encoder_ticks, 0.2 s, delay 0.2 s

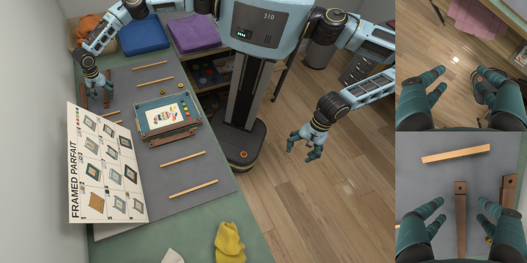R joints 86 70 -114 55 105 -66 36, 449 -597 835, 0 -1 -100, 59 -81 0, 59, tips 19 -38 131, 19 38 131, -19 38 131, -19 -38 131. L joints 78 87 -93 129 -109 67 -53, 403 313 905, 24 -4 -97, -17 -99 0, 55, tips 19 35 131, 19 -35 131, -19 -35 131, -19 35 131. Torso joints 705. Base. Camera 908 134 1636, -49 -24 -84, -43 90 -1
3021,2843,752,2676,3246,1296,2461,59,19,-38,131,19,38,131,-19,38,131,-19,-38,131,2936,3032,989,3520,810,2814,1443,55,19,35,131,19,-35,131,-19,-35,131,-19,35,131,705,0,0,2048

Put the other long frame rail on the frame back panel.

2967,2820,756,2648,3272,1337,2449,46,19,-30,131,19,30,131,-19,30,131,-19,-30,131,2936,3033,989,3520,810,2814,1443,55,19,36,131,19,-36,131,-19,-36,131,-19,36,131,705,0,0,2048
